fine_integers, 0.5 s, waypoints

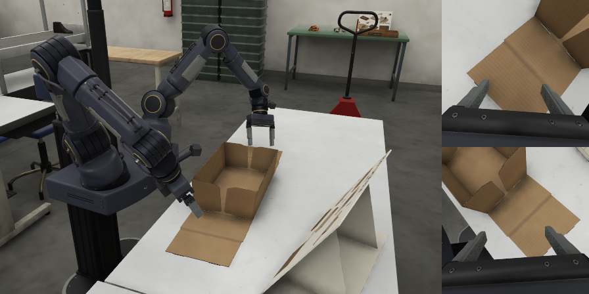R 443 -252 129, 14 49 -86, 82 -54 -18, 106. L 440 388 46, 24 -45 -86, -68 -71 18, 95. Base. Camera 879 -1022 684, -37 83 -41, 91 41 1
44287,-25204,12898,-24070,-12245,-5007,10639,43995,38848,4563,25607,-9649,5679,9462,0,0,0

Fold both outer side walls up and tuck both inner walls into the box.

47525,-31095,10632,-27539,-8952,-3061,10641,43782,43982,5086,28596,-6161,3344,9862,0,3,3
